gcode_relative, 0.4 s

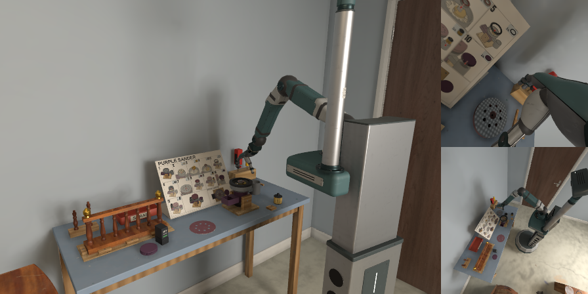R 690 37 153, 3 -6 -100, 99 12 2, 96, tips 15 -27 114, 21 120 115, 4 120 116. Base. Camera -699 892 684, 87 -43 -23, -45 -90 0

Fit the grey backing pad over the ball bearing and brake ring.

G91 G1 X18.3 Y-13.3 Z-75.3 A-1.0 B-0.4 C0.0 S96.0
M100 (thumb) 0.7 -2.1 -0.6
M100 (index) 0.0 1.9 0.2
M100 (middle) 0.0 1.9 0.0
